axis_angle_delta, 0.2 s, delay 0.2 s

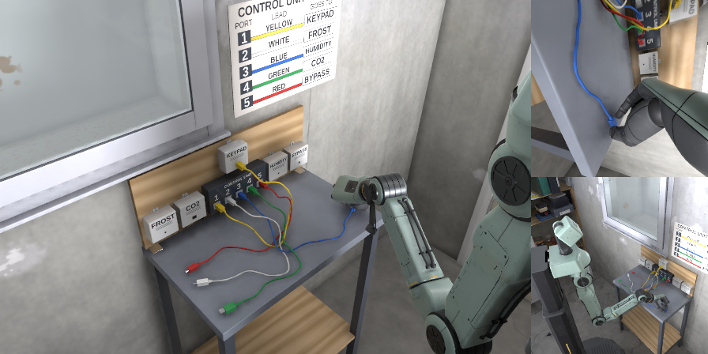R 613 -45 24, 40 -51 -77, 79 62 0, 9, tips 20 36 149, 21 77 151, 8 52 90, -13 48 80. Base. Camera -260 513 834, 78 -25 -58, -32 -95 -1

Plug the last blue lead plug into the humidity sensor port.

position: 0.0 0.0 -0.7; rotation: 0.91 0.26 0.32 0.2; gripper: 0.9; thumb: 0.0 0.0 0.0; index: 0.0 0.0 0.0; middle: 0.0 0.0 0.0; ring: 0.0 0.0 0.0
